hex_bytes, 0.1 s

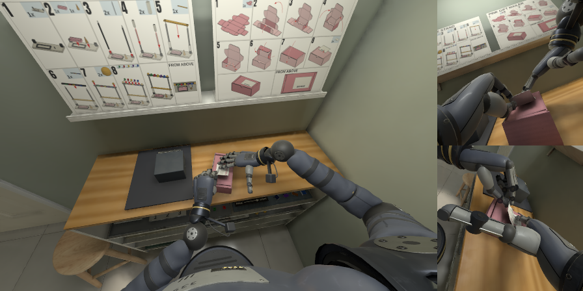R 92 560 327, -8 100 2, -94 -8 32, 96, tips 122 2 32, 25 134 107, 4 147 109, -18 145 98, -38 123 85. L -13 515 298, 26 53 80, 9 81 -57, 0, tips 16 -37 124, 17 -51 125, 7 -43 68, -10 -41 61, -21 -40 55. Base. Head -9 49. Camera 1422, 0 75 66, 100 0 0

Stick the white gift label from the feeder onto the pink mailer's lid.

7FF80180A800800800000800800800800800800800800800800800800800800800800800800800800800FFF800800800800800800800800800800800800800800800800800800800800
